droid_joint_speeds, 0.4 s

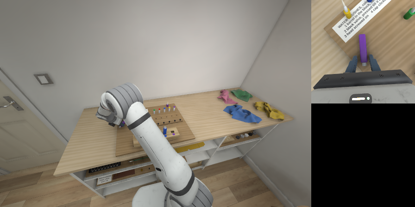R joints -37 42 93 -36 43 100, 603 294 42, 34 -25 -91, -60 -80 -1, 36. Torso joints 494. Base. Camera 9 133 679, 77 -16 -62, -20 -98 0

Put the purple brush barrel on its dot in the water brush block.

[0.01, 0.03, 0.00, -0.02, -0.03, 0.01, 0.84, 0.000, 0.000, 0.000, 0.000]
